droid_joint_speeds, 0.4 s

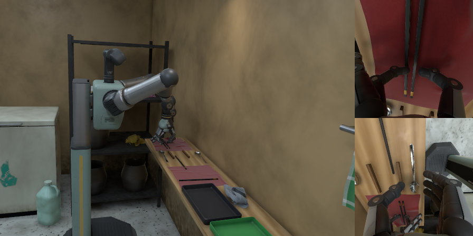R joints 127 35 -122 133 -63 16 3, 389 -154 113, -1 0 -100, -100 -2 1, 40, tips 0 -29 145, 23 28 147, 0 28 147, -23 28 147. L joints 105 23 -120 105 -65 14 -10, 468 113 7, -12 0 -99, 99 2 -12, 15, tips 0 18 129, 23 -102 129, 0 -15 130, -23 -102 129. Torso joints 708. Base. Camera -91 -1903 691, 29 93 -23, 96 -29 6

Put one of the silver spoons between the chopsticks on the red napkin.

[0.01, 0.00, 0.00, 0.00, 0.00, 0.01, 0.00, 0.68, 0.000, 0.000, 0.000, 0.000, 0.000, 0.000, 0.000, 0.000, 0.000, 0.000, 0.000, 0.000, 0.11, 0.00, -0.02, 0.04, 0.01, 0.08, 0.03, 0.88, 0.000, 0.000, 0.000, 0.000, 0.000, 0.000, 0.000, 0.000, 0.000, 0.000, 0.000, 0.000, -0.004, 0.000, 0.000, 0.000]
